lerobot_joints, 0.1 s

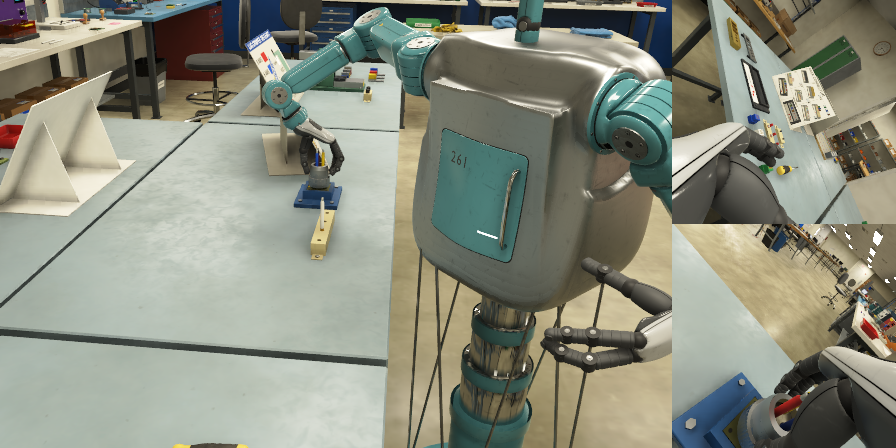R joints 77 115 -104 101 101 -96 -167, 76 -579 81, -1 0 -100, -87 50 1, 49, tips 15 15 124, 24 78 126, 6 79 126. L joints -24 24 53 127 105 -68 57, 332 354 249, 36 -93 5, -87 -32 38, 96, tips 15 12 123, 21 -106 124, 4 -106 125. Torso joints 362. Base. Camera 913 716 619, -52 -75 -41, -83 56 2
{"right_j1.pos": 77.2, "right_j2.pos": 115.1, "right_j3.pos": -103.7, "right_j4.pos": 101.0, "right_j5.pos": 100.7, "right_j6.pos": -95.8, "right_j7.pos": -167.4, "right_grip.pos": 51, "right_thumb_x.pos": 15.1, "right_thumb_y.pos": 14.9, "right_thumb_z.pos": 124.4, "right_index_x.pos": 23.9, "right_index_y.pos": 78.2, "right_index_z.pos": 125.6, "right_middle_x.pos": 6.4, "right_middle_y.pos": 78.7, "right_middle_z.pos": 125.6, "left_j1.pos": -23.6, "left_j2.pos": 23.7, "left_j3.pos": 52.9, "left_j4.pos": 127.3, "left_j5.pos": 105.4, "left_j6.pos": -67.6, "left_j7.pos": 57.4, "left_grip.pos": 100, "left_thumb_x.pos": 15.1, "left_thumb_y.pos": 11.9, "left_thumb_z.pos": 123.1, "left_index_x.pos": 21.2, "left_index_y.pos": -105.6, "left_index_z.pos": 124.3, "left_middle_x.pos": 4.1, "left_middle_y.pos": -106.2, "left_middle_z.pos": 125.3, "t1.pos": 362.2, "forward.pos": 0.0, "left.pos": 0.0, "turn_left.pos": 0.0}

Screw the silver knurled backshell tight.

{"right_j1.pos": 77.2, "right_j2.pos": 115.1, "right_j3.pos": -103.7, "right_j4.pos": 101.0, "right_j5.pos": 100.8, "right_j6.pos": -95.7, "right_j7.pos": -167.3, "right_grip.pos": 39, "right_thumb_x.pos": 15.0, "right_thumb_y.pos": 20.0, "right_thumb_z.pos": 124.3, "right_index_x.pos": 23.9, "right_index_y.pos": 72.2, "right_index_z.pos": 125.6, "right_middle_x.pos": 6.4, "right_middle_y.pos": 72.7, "right_middle_z.pos": 125.6, "left_j1.pos": -23.6, "left_j2.pos": 23.7, "left_j3.pos": 53.0, "left_j4.pos": 127.3, "left_j5.pos": 105.4, "left_j6.pos": -67.6, "left_j7.pos": 57.4, "left_grip.pos": 100, "left_thumb_x.pos": 15.1, "left_thumb_y.pos": 11.9, "left_thumb_z.pos": 123.1, "left_index_x.pos": 21.2, "left_index_y.pos": -105.6, "left_index_z.pos": 124.3, "left_middle_x.pos": 4.1, "left_middle_y.pos": -106.1, "left_middle_z.pos": 125.3, "t1.pos": 362.3, "forward.pos": -0.1, "left.pos": -0.1, "turn_left.pos": 0.0}
